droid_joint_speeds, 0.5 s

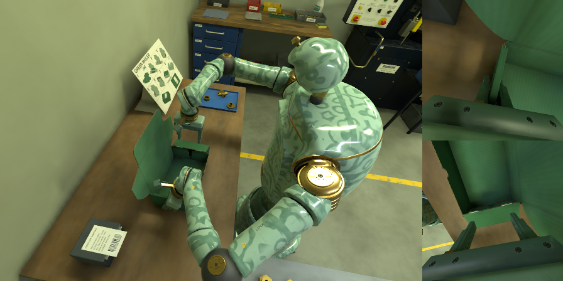R joints 103 17 -91 93 127 -109 24, 488 -29 952, 1 0 -100, 100 -5 1, 76. L joints 81 48 -93 114 71 -90 99, 523 219 825, 44 7 -90, 0 -100 -8, 15. Torso joints 269. Base. Camera 345 559 1609, 6 -67 -74, -98 -16 7

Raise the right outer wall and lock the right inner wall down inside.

[-0.10, -0.26, -0.03, -0.22, -0.13, 0.08, -0.02, 0.31, 0.00, 0.00, 0.00, 0.00, 0.00, 0.00, 0.00, 0.88, 0.000, 0.000, 0.000, 0.000]
